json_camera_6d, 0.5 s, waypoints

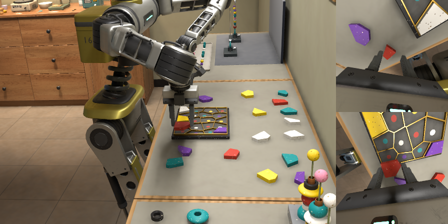R 48 33 1415, 7 92 40, 99 0 -17, 51. L 56 -76 1691, -5 82 58, -86 26 -45, 50. Base. Camera 661, -7 -91 -40
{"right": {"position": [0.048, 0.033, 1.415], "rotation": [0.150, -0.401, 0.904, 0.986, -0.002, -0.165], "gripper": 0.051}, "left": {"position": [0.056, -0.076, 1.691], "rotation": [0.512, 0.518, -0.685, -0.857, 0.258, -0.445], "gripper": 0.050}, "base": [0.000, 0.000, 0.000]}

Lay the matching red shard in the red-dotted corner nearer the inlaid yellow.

{"right": {"position": [0.049, 0.033, 1.441], "rotation": [0.118, -0.407, 0.906, 0.991, -0.011, -0.135], "gripper": 0.042}, "left": {"position": [0.057, -0.075, 1.702], "rotation": [0.394, 0.571, -0.720, -0.918, 0.212, -0.334], "gripper": 0.050}, "base": [0.000, 0.000, 0.000]}
